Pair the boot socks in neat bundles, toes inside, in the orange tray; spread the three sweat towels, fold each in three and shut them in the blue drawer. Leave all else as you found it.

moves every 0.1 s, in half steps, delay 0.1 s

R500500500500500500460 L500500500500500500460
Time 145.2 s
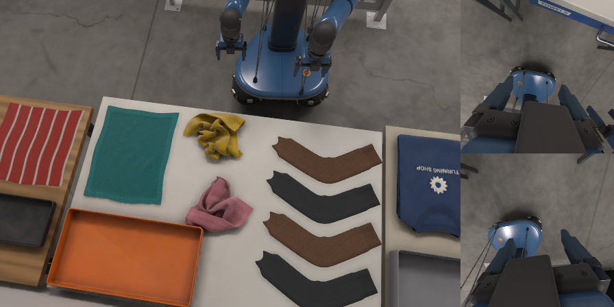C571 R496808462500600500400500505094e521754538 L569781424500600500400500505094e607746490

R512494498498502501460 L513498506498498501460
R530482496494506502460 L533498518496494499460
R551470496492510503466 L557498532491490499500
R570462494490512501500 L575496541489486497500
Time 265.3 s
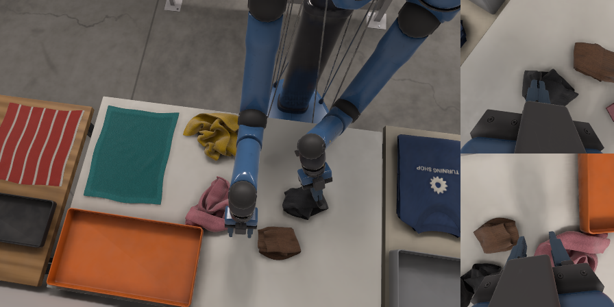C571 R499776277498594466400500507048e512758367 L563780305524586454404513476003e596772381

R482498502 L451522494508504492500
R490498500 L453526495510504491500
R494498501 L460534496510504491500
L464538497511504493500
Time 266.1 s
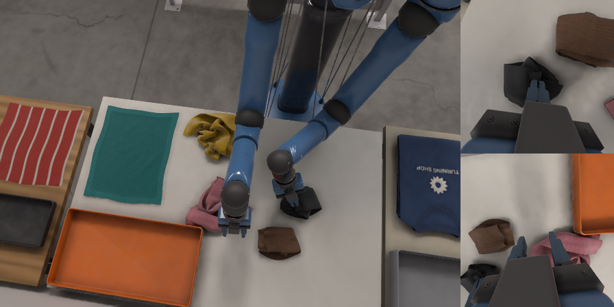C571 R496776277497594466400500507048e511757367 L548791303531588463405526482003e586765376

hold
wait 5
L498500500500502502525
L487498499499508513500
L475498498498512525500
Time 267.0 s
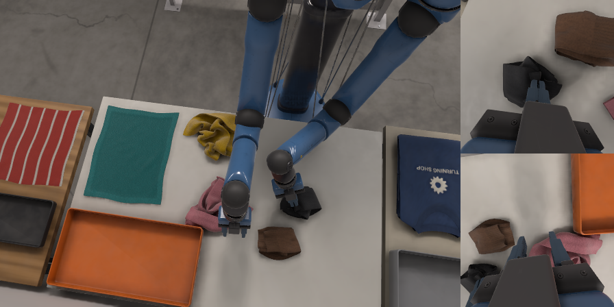C571 R496776277498594466400500507048e511757367 L547791303526589462404522484014e587766376

L469498499499510527500
L467498498498510523500
L467500498498508517500
L469498499499504511500
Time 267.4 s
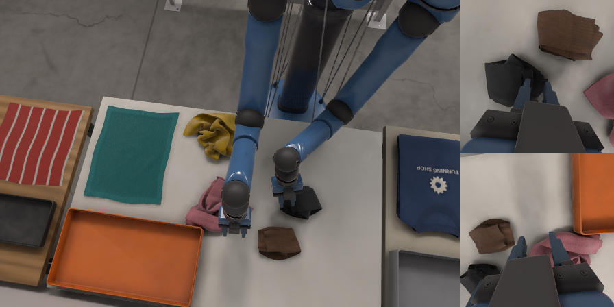C571 R496776277497594466400500507048e511757367 L540791302507591460400504491028e589767377

L473492499498504509500
L479488499498504507500
L490480500497502505500
L498472500497502503500
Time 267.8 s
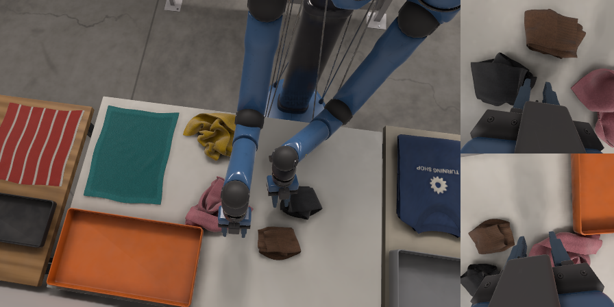C571 R496776277498594466400500507048e511757367 L535789302502591458400499494028e588767377

L500470500497502503500
L500472500497502503500
L500482500
hold
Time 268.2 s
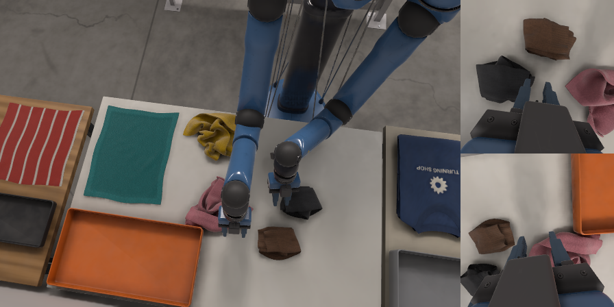C571 R496776277498594466400500507048e511757367 L535783302499590456400497495028e588766377

hold
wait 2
L517492502499498502522
L536482503497496503500
L555478505495494505500
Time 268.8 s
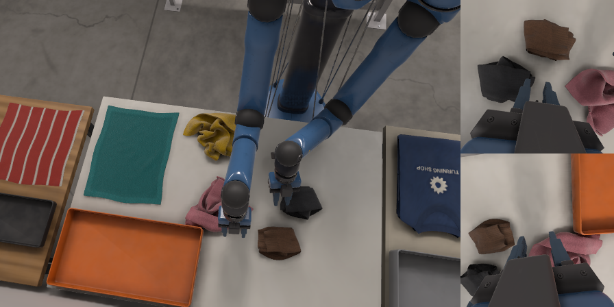C571 R496776277498594466400500507048e511757367 L539781302499589455400496494035e590768378

L567478506494492508500
L574488506494492510500
L576496506496492509500
L575504504500494510500
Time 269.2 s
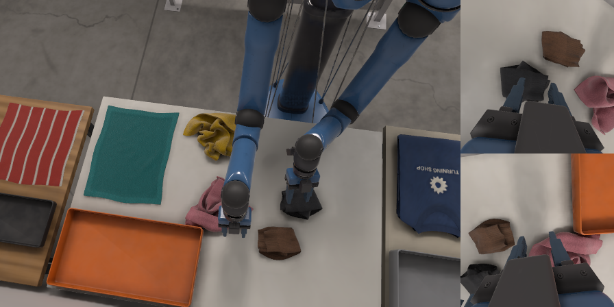C571 R496776277498594466400500507048e511757367 L553778304496587451401489489050e600774381

L571510505502494510500
L556510503502494508500
L537508501501496506500
L519506501
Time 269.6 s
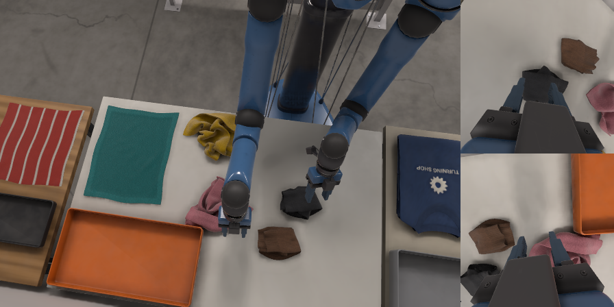C571 R496776277497594466400500507048e511757367 L568780304491587452403482484050e608778384

hold
hold
hold
hold
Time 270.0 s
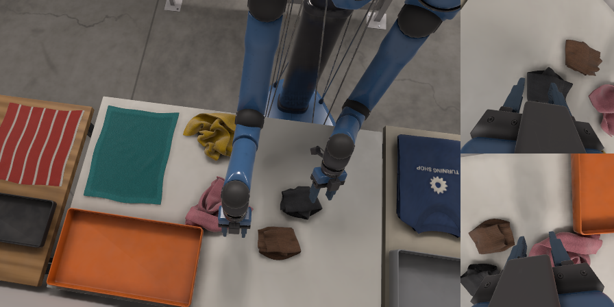C571 R496776277498594466400500507048e511757367 L568781304491587452403482484050e608779385

L497508497502498501500
L492520494505496505500
L492530492508496506500
L492538492508496508500
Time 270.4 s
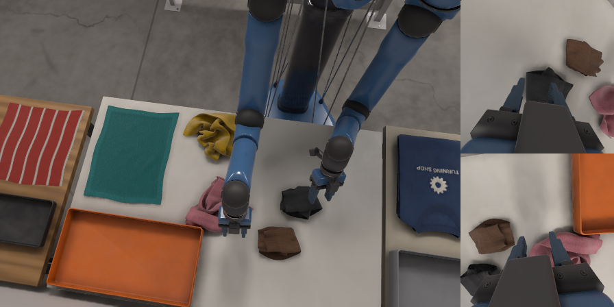C571 R496776277497594466400500507048e511757367 L567785303490589455404480481050e609778384

L495542495507496504500
L498542500
L500532502500500502500
L500522502
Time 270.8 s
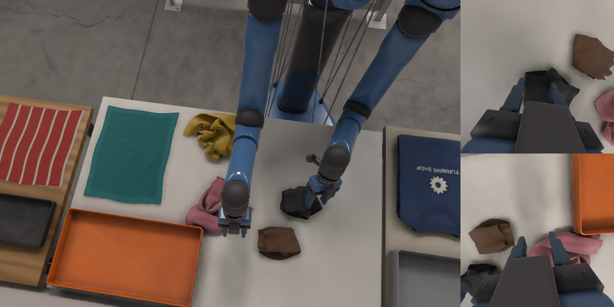C571 R496776277498594466400500507048e511757367 L566794303488590458405478479050e611780386

L500510500
hold
hold
L500502500
hold
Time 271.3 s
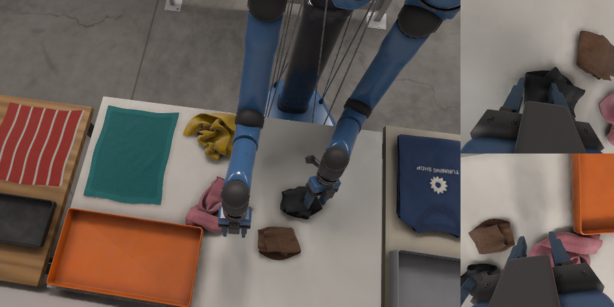C571 R496776277497594466400500507048e511757367 L566795302488590458405477479050e611780387

hold
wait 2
L500502500
hold
hold
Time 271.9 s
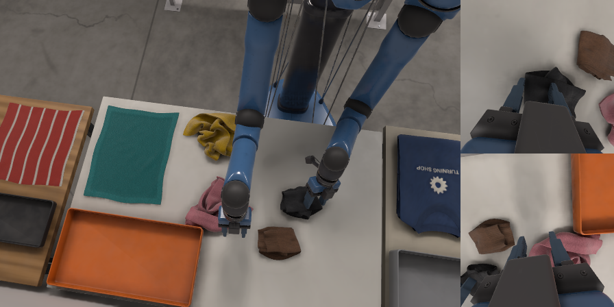C571 R496776277497594466400500507048e511757367 L566795302488590458405477479050e611780387

hold
L500502502
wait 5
L500500500500500500494
L498502499500502502500
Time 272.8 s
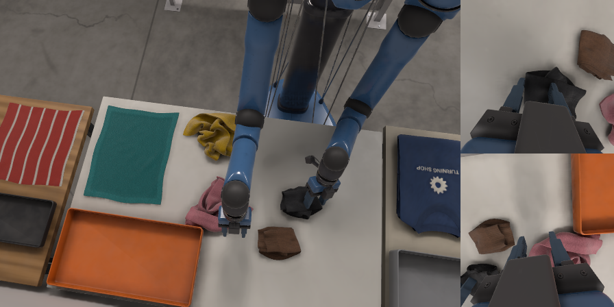C571 R496776277497594466400500507048e511757367 L566796303488590458405477479050e611780387

L493502498500502506500
L491502498496504509494
L491500498495506512500
L491500498495506514494
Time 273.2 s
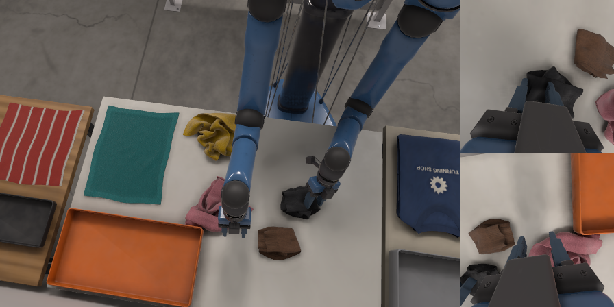C571 R496776277497594466400500507048e511757367 L564796302479587456406469483033e613781388

L491500498494508518500
L493502498493510522494
L493500498493510522500
L495500497495506514494
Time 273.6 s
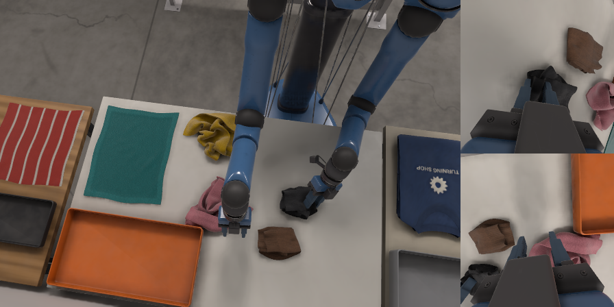C571 R496776277497594466400500507048e511757367 L563796302463581454411455491022e617783392

hold
L498500499500500500494
L498500500500500500500
L500500500500500500494
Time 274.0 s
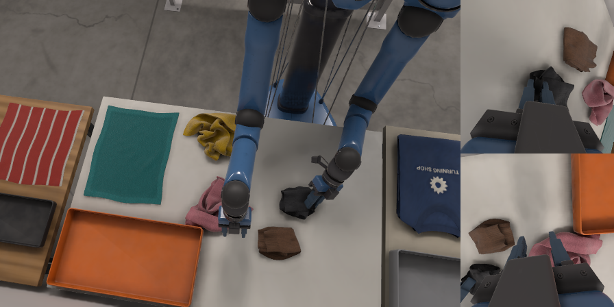C571 R496776277498594466400500507048e511757367 L562796301463580454412454491012e617783393

hold
L502502500500500500496
hold
hold
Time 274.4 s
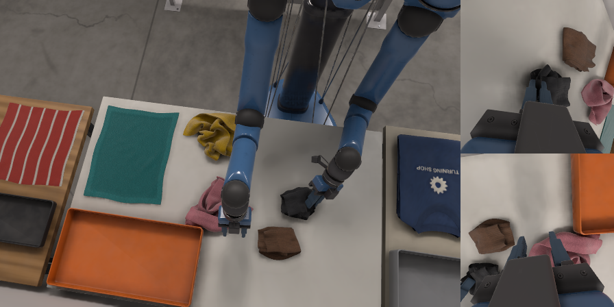C571 R496776277497594466400500507048e511757367 L562795301462580454412454491009e617783393

hold
L500504500500500500497
hold
hold
hold
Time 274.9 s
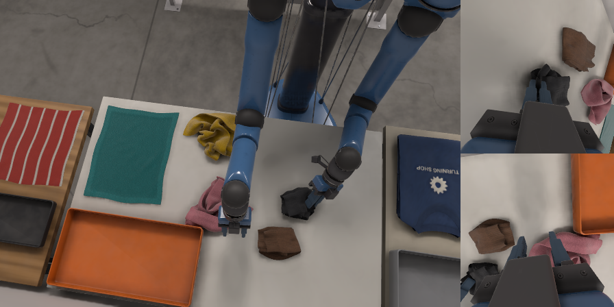C571 R496776277497594466400500507048e511757367 L562795301462580453412453492008e618783393

hold
L502502500
L500494500501498496500
L498484499500498494500
L493474498498498492500
L487464497498496490500
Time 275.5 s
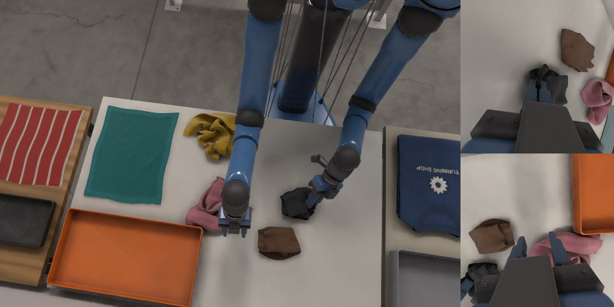C571 R496776277497594466400500507048e511757367 L562792301466581453410457491008e616782391

L484462496497494488500
L484462494497494488500
L482466494499496488500
L478468495499496488500
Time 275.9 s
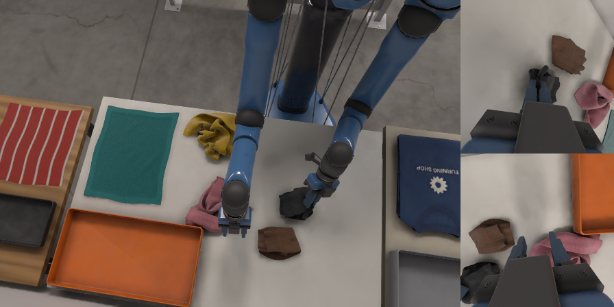C571 R496776277497594466400500507048e511757367 L557783300476583450407466487008e609779385

L483476496498496490500
L487484497499498494500
L493492498
hold
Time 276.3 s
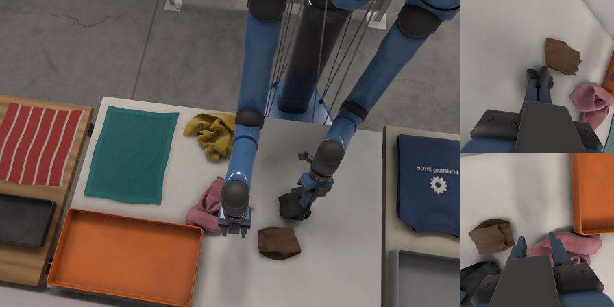C571 R496776277498594466400500507048e511757367 L555780299480584449406469486008e605776382

hold
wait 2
L500498502
L502502501
L507508502500500502500
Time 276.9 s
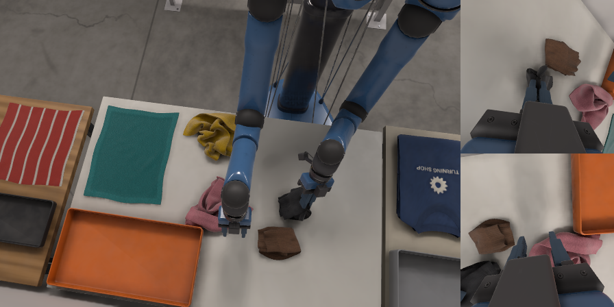C571 R496776277498594466400500507048e511757367 L555781299480584449406469486008e605777382

L514516505500502506500
L518524506500504510500
L520530507503506512500
L520532507503506512500
